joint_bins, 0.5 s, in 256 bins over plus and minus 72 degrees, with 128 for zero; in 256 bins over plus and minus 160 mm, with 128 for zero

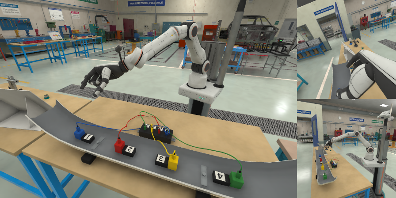R joints 10 37 75 118 -36 -22, 908 -243 293, 79 0 -62, 2 -100 3, 63, tips 21 9 176, 21 124 178, 9 62 105, -14 57 94, -31 56 85. Torso joints 564. Base. Camera 1200 372 580, -68 -55 -48, -63 77 2

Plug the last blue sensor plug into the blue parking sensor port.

done
